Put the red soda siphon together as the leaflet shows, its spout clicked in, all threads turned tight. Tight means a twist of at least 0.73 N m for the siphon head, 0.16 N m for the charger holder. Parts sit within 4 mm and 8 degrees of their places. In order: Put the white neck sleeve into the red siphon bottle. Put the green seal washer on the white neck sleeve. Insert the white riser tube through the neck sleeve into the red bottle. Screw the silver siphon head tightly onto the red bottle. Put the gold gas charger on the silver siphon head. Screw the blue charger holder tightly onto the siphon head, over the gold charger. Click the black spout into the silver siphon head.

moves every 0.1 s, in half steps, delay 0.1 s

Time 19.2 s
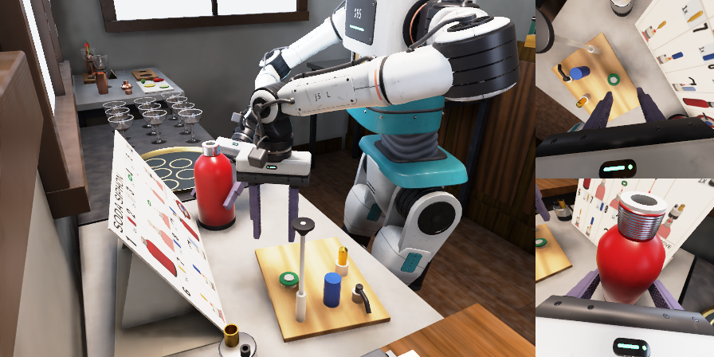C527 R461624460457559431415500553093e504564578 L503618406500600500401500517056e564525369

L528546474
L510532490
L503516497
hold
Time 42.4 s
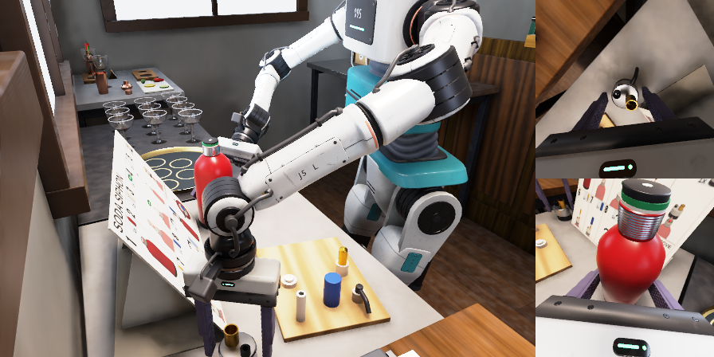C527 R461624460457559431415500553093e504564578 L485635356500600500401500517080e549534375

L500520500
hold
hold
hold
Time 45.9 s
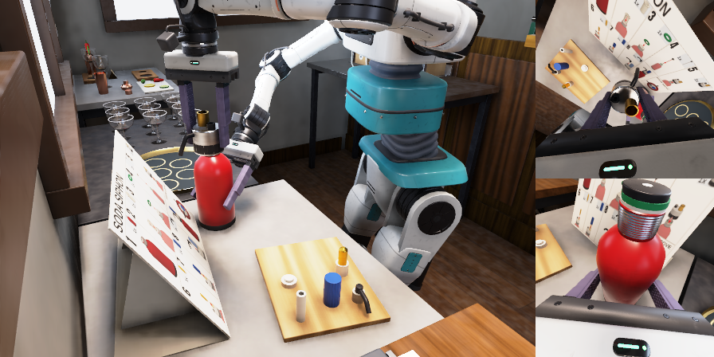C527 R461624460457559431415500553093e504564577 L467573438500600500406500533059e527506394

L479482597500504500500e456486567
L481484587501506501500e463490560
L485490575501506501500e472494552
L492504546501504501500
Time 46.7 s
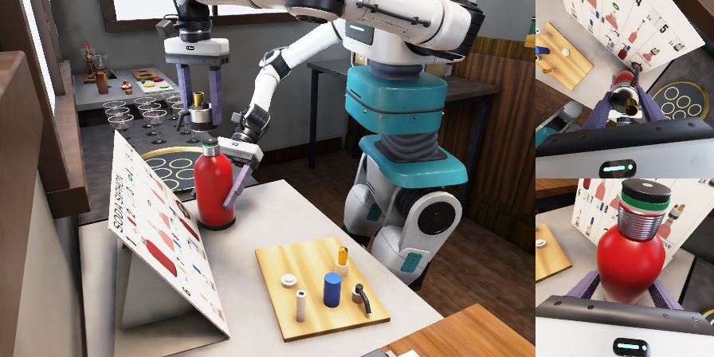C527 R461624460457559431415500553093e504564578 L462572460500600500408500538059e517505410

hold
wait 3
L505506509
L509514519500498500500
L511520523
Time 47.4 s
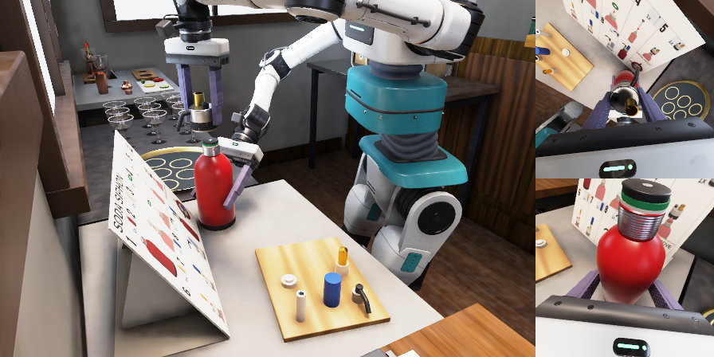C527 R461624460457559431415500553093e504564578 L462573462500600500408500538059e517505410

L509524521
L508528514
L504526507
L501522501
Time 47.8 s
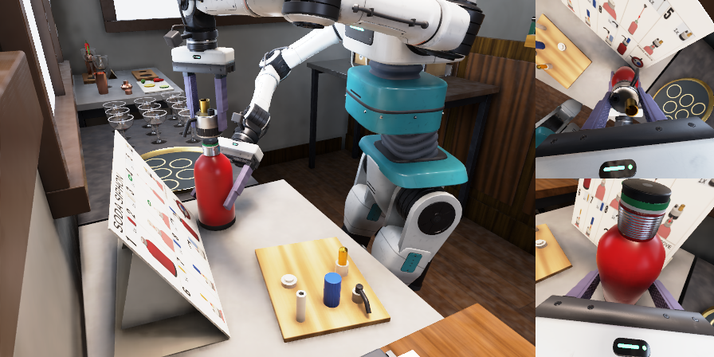C527 R461624460457559431415500553093e504564578 L464579465500600500407500538059e516508411

L500518500
L500514500
L500512500
L500512500
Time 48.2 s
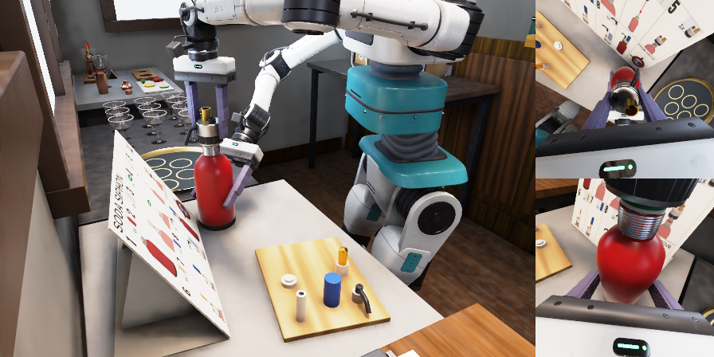C527 R461624460457559431415500553093e504564578 L464583466500600500407500538059e515510411

L500512500
hold
hold
L501498501
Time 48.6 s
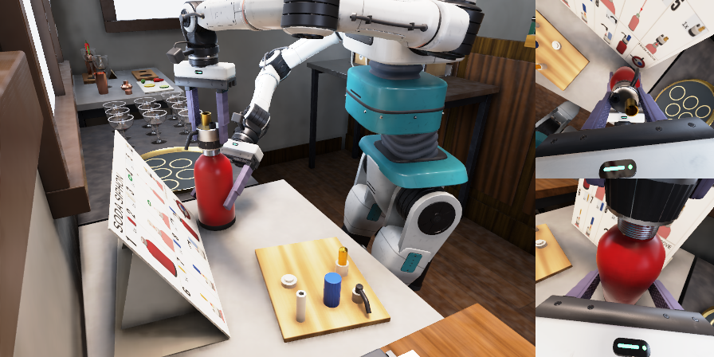C527 R461624460457559431415500553093e504564578 L464585465500600500407500538059e515511411

hold
L500500500
L500504500
L501508499
L501508499
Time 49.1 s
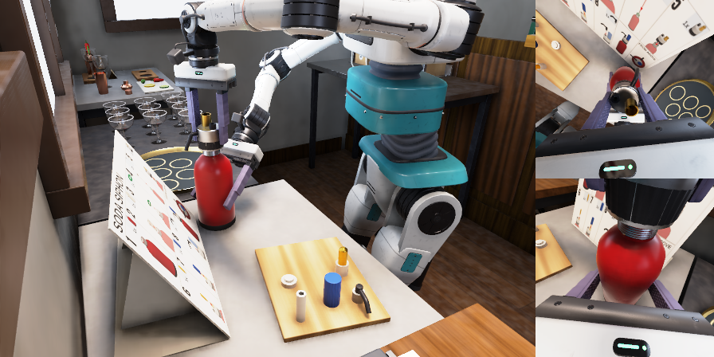C527 R461624460457559431415500553093e504564578 L464586466500600500407500538059e515511411

L500506500500504500500
R500498500 L501504501500524500500e501498499
L501502501500546500500
L500502500500568500500
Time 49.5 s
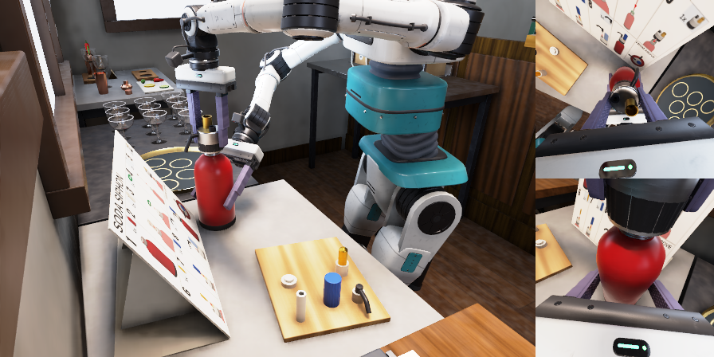C527 R461624460457559431415500553093e505564577 L464587465500600500416500554059e515512411

L501502499500584500500e502506496
L501502499500596500500
L500502500500606500500
L501502499500610500500e502504496
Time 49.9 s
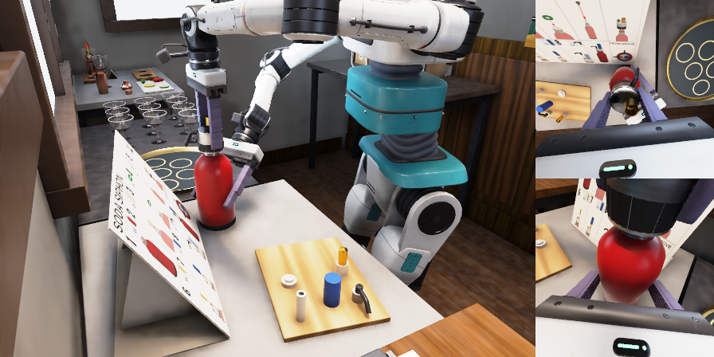C527 R461624460457559431415500553093e504564577 L464587465500600500472500596059e515514410

L501502499500610500500
L500502500500608500500
L500502500500608500500e499506501
L500502500500610500500
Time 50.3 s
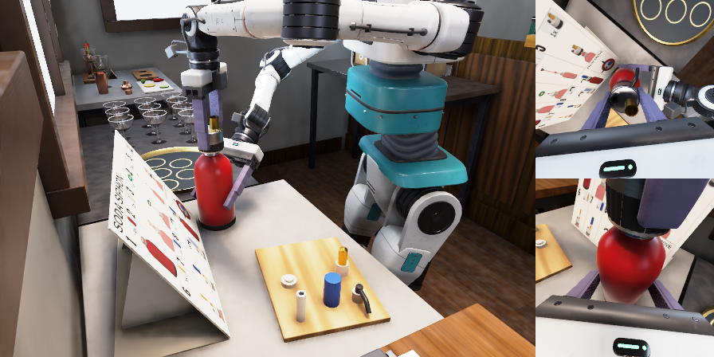C527 R461624460457559431415500553093e504564577 L464587465500600500552500585059e515514410

L500502500500610500500
L500502500500608500500e500506497
L500502500500608500500
L500502500500610500500
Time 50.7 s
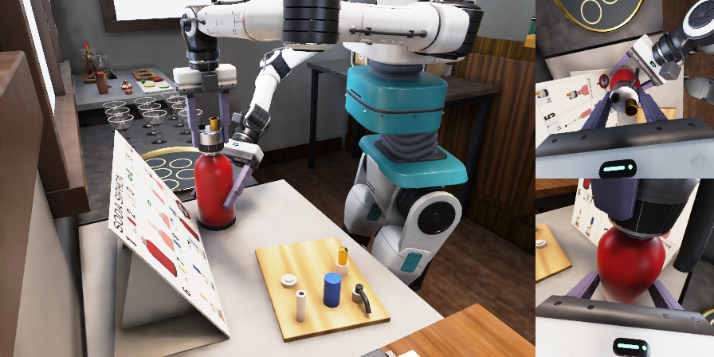C527 R461624460457559431415500553093e505564577 L464587465500600500598500519059e515516410

L500502500500610500500e500504500
L501502501500608500500
L501502501500608500500
L501502501500610500500e499502501
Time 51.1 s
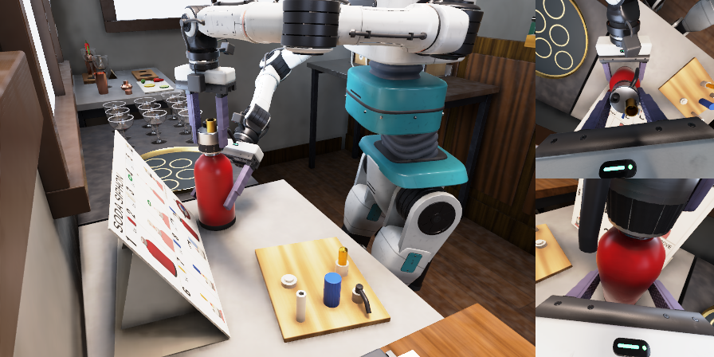C527 R461624460457559431415500553093e504564578 L464587465500600500580500440059e515517410

L500502500500610500500
L501502501500610500500
L501502501500608500500e500502500
L501502501500608500500
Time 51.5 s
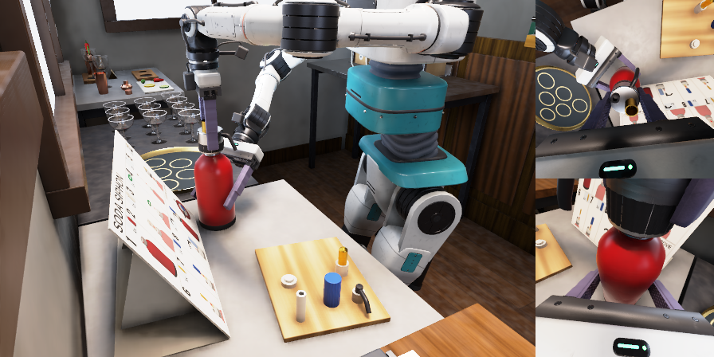C527 R461624460457559431415500553093e505564577 L464587465500600500510500400059e515518410

L501502501500606500500
L501502501500588500500
L500502500500566500500e500500500
L500502500500536500500
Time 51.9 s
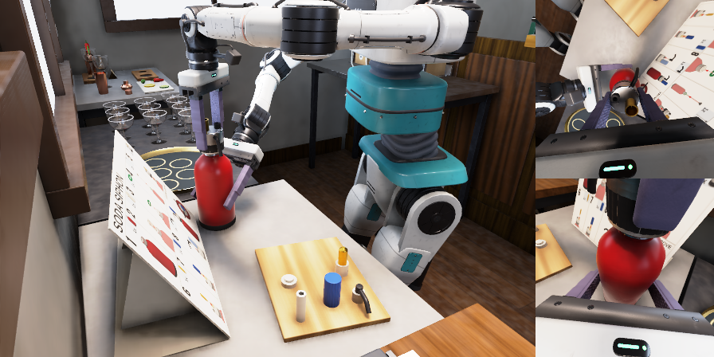C527 R461624460457559431415500553093e505564577 L464587465500600500446500416059e514519410

hold
hold
L500498500500500500500
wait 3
L500500500500500500518
hold
hold
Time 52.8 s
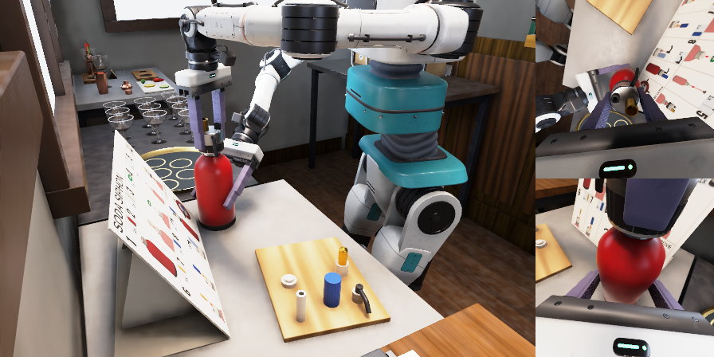C527 R461624460457559431415500553093e504564577 L464587465500600500442500419059e514519410

hold
hold
hold
L500498500500498500500
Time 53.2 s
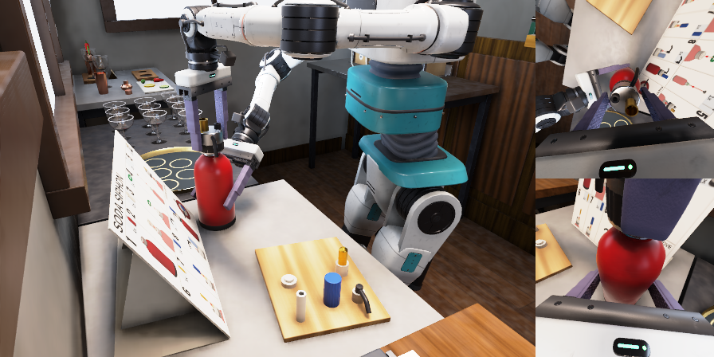C527 R461624460457559431415500553093e504564577 L464587465500600500442500419077e514519410

L503482500500480500500
L503462500500454500500
L503452500499436501500
L501454499499426501500e503474500
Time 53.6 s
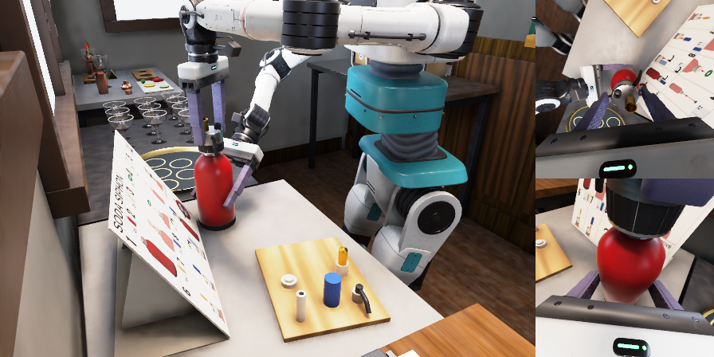C527 R461624460457559431415500553093e504564577 L464580465500600500469500405077e515515410

L501472499500414500500e503478500
L500490500501400499500e501486501
L500500500500392500500e498494504
L500500500500390500500
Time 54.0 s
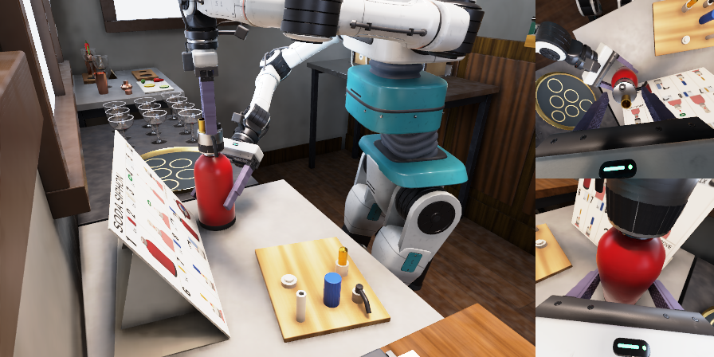C527 R461624460457559431415500553093e504564577 L464577465500600500541500409077e515512410

L500500500500390500500e500492503
L500500500500390500500
L500500500500392500500
L501500501500392500500e500490503
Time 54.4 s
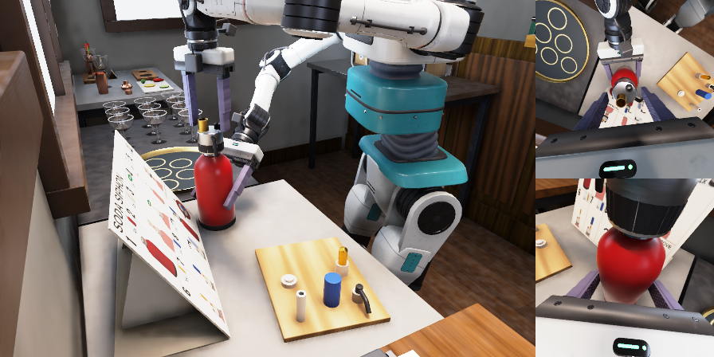C527 R461624460457559431415500553093e504564577 L464577465500600500595500469077e515511410

L500500500500390500500
L500498500500390500500
L501500499500390500500e500490503
L500500500500390500500
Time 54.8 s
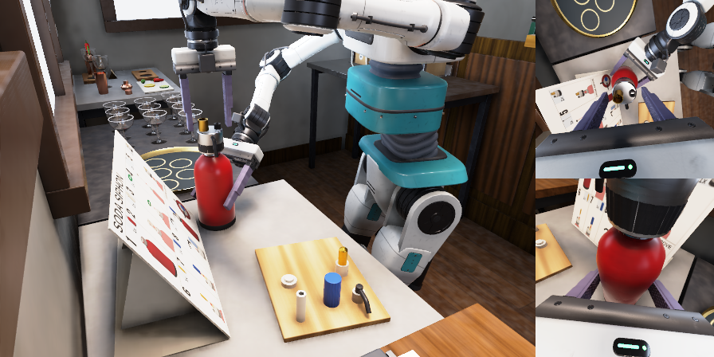C527 R461624460457559431415500553093e504564577 L464577465500600500586500551077e516509410

L501500501500390500500
L500500500500390500500e501490501
L500500500500392500500
L500498500500392500500
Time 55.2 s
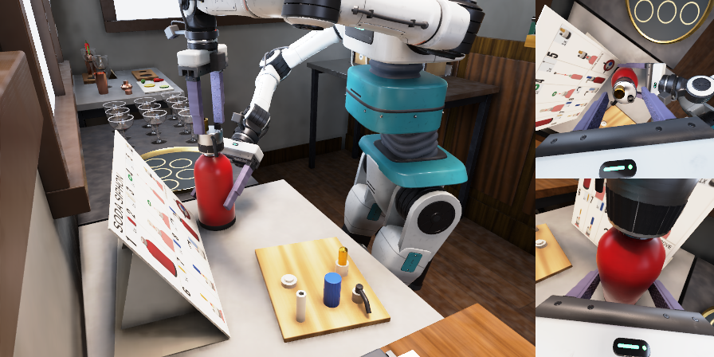C527 R461624460457559431415500553093e505564577 L464577465500600500520500598077e516507411

L501500501500390500500e504486502
L500500500500390500500
L500500500500390500500
L501500499501390501500e503488500
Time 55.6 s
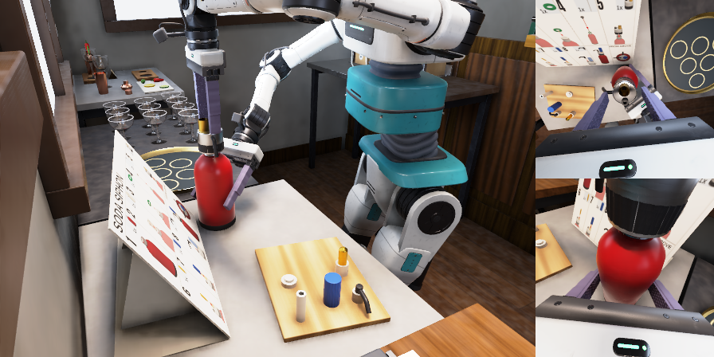C527 R461624460457559431415500553093e504564577 L464577465500600500440500580077e516505412

L501500499501392501500
L500500500500392500500
L500516500500390500500e498492507
L500534500500394500500e498498504
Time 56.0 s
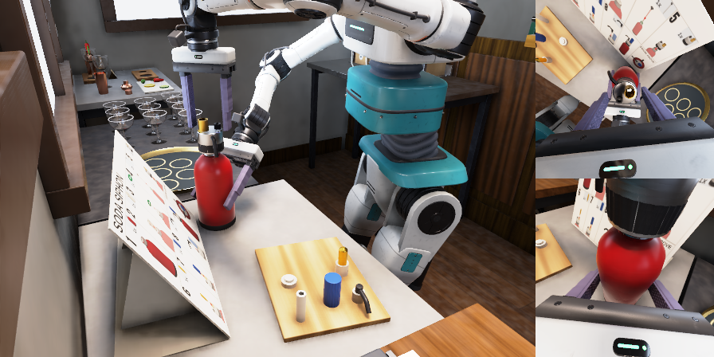C527 R461624460457559431415500553093e504564577 L464578465500600500400500509077e516502412

L500542500500412500500e496508504
L501544501500436500500e496514501
L501530501501464501500e497508500
L500512500e500504497
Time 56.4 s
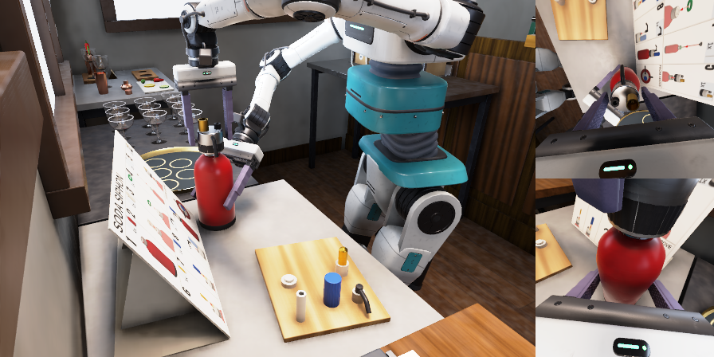C527 R461624460457559431415500553093e504564577 L464587465500600500408500460077e515504413

L500500500500498500500
hold
L500500500500500500460
L500500500500500500460
L500500500500500500460
hold
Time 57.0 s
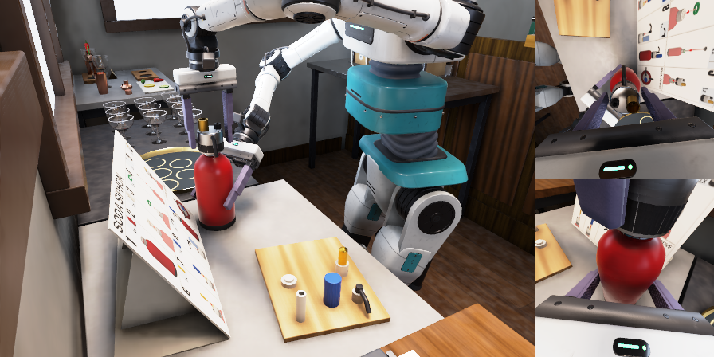C527 R461624460457559431415500553093e504564577 L464587465500600500409500459077e515505413

hold
L500498500500502500460
L501498501500502500490
L501498501500518500490
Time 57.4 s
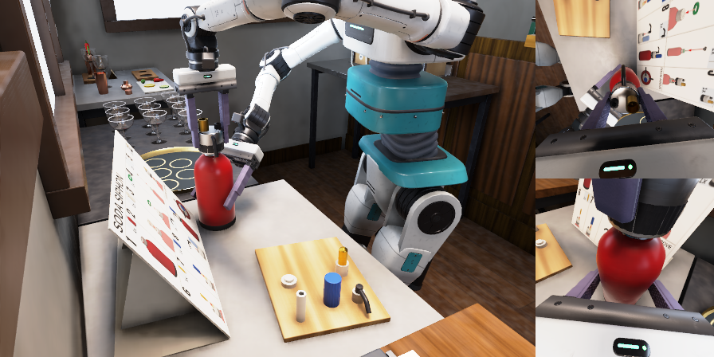C527 R461624460457559431415500553093e504564577 L464587465500600500409500460059e515505413

L501500501500542500490
L500500500500564500500
L500500500500580500500e500506497
L501500499501594501500
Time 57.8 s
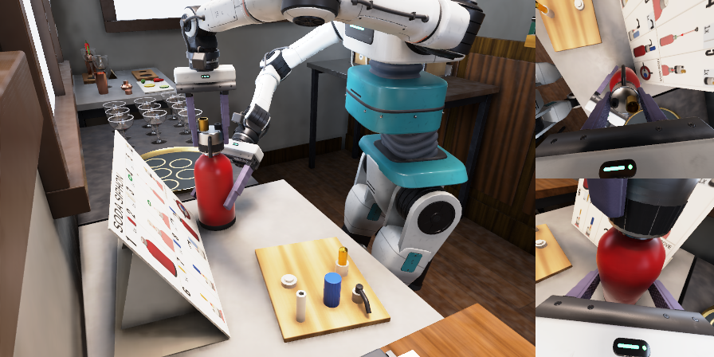C527 R461624460457559431415500553093e505564577 L464587465500600500400500495059e515506412

L501500501500604500500
L501500501500608500500e499508499
L501500501500608500500
L501500501501608499500
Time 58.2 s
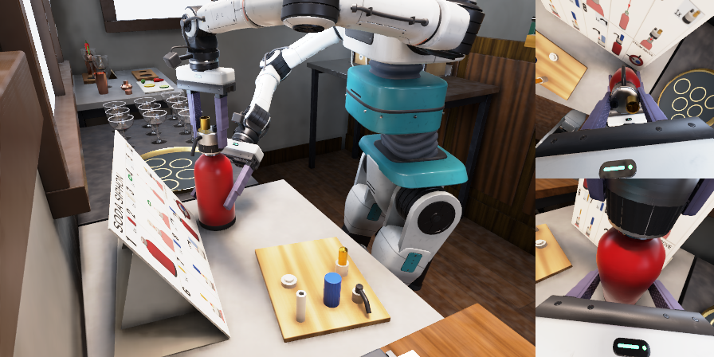C527 R461624460457559431415500553093e505564577 L464587465500600499426500568059e515509412

L500500500501608499500e500512494
L501500501501608499500
L501500501500608500500e500508497
L503500500500608500500
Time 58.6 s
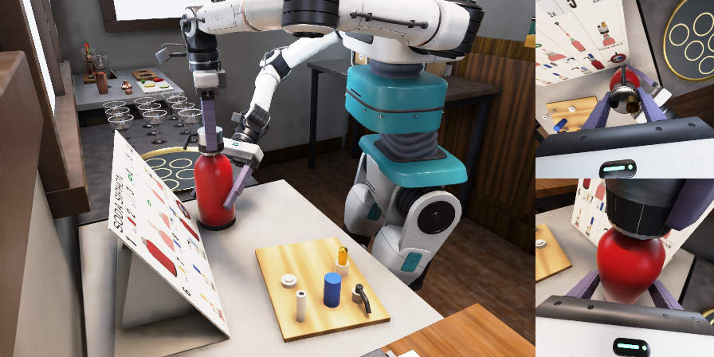C527 R461624460457559431415500553093e505564577 L464587465500600500500500600059e515511411

L503500500501608499500e500506497
L501500501501608499500
L501500501500608500500
L501500501500608500500e499504501
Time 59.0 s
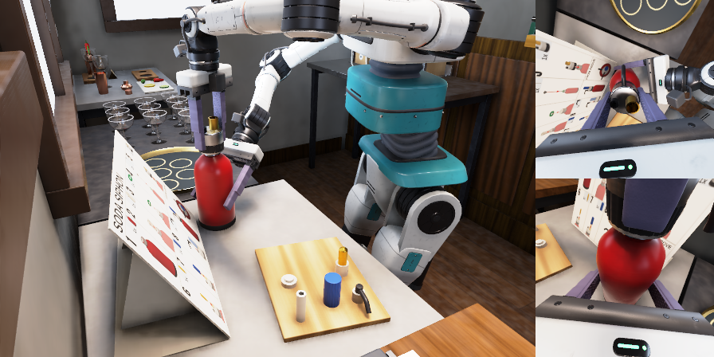C527 R461624460457559431415500553093e505564577 L464588465500600500573500568059e515513410

L503500500500608500500
L501500501500608500500
L500500500499608499500
L500500500499608499500e500506500
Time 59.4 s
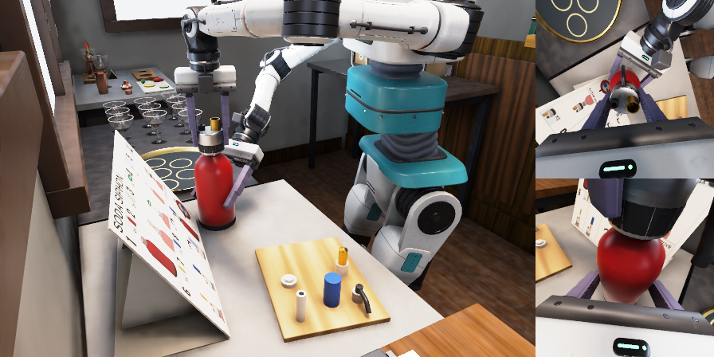C527 R461624460457559431415500553093e505564577 L464588465500600500600500492059e515515410

L501500499500608500500
L501500499500608500500e499500501
L500500500500608500500
L501500501500608500500
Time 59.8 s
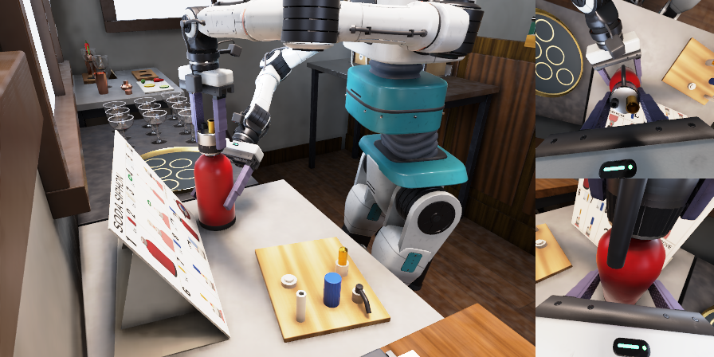C527 R461624460457559431415500553093e505564577 L464588465500600500562500422059e515516410

L501500501500608500500e500504500
L500500500500608500500
L500500500500608500500
L500500500500592500500e500500500
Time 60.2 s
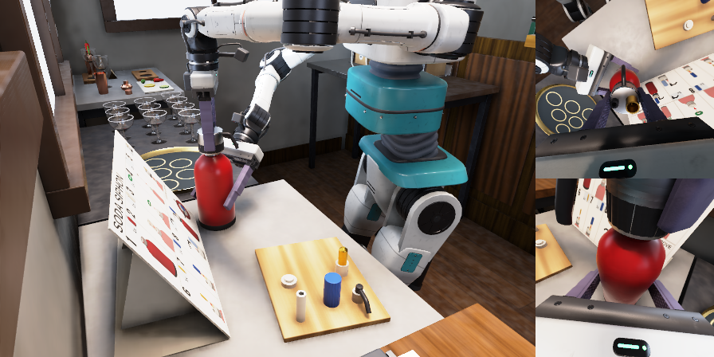C527 R461624460457559431415500553093e504564577 L464588465500600500484500401059e515517410

L501500501500570500500
L501498501500540500500
L501498501500514500500
hold
